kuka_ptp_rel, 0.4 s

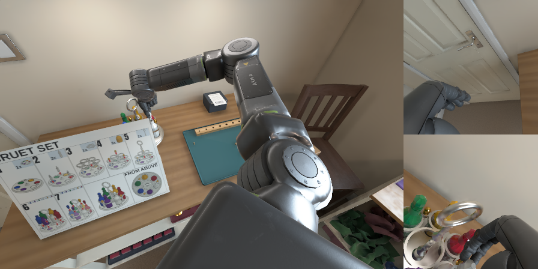R joints 105 55 -116 96 58 -67 85, 554 -363 158, -1 0 -100, 83 -56 -1, 13, tips 15 31 124, 24 58 125, 6 62 125, -10 43 56, -22 42 51. L joints 97 29 -45 78 56 -108 33, 567 210 458, 0 0 -100, -100 0 0, 96, tips 15 12 123, 21 -106 124, 4 -106 125, -13 -107 122, -28 -104 102. Torso joints 313. Base. Head -54 46. Camera 53 -66 604, 39 -56 -73, -81 -59 2

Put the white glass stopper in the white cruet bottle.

R: PTP_REL {A1 -1.23, A2 -0.04, A3 -0.12, A4 -0.51, A5 -0.90, A6 0.99, A7 0.47}
R: GRIP(0.0)
